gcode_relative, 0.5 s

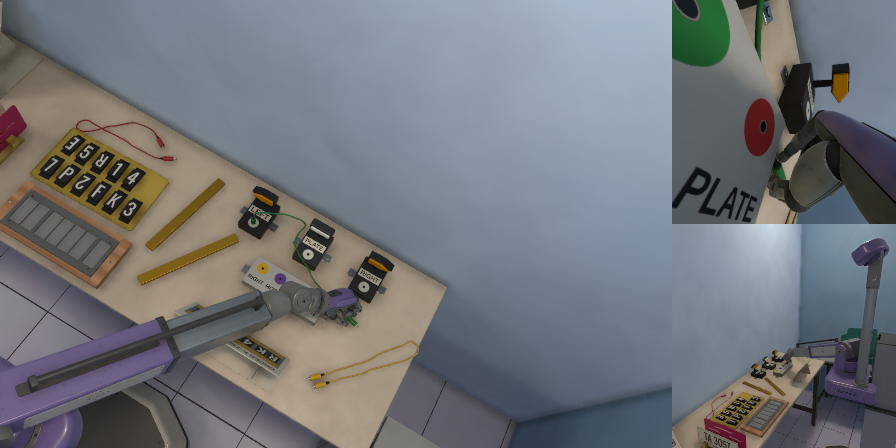R 681 -482 14, -16 -64 -76, 97 -24 0, 6, tips 15 30 122, 15 65 123, 6 36 87, -8 32 78, -18 32 71. Camera 186 -455 1504, 43 8 -90, 48 -86 15

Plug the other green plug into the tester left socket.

G91 G1 X-0.3 Y-0.2 Z-0.8 A0.0 B0.0 C0.0 S2.0
M100 (thumb) 0.2 3.3 -0.2
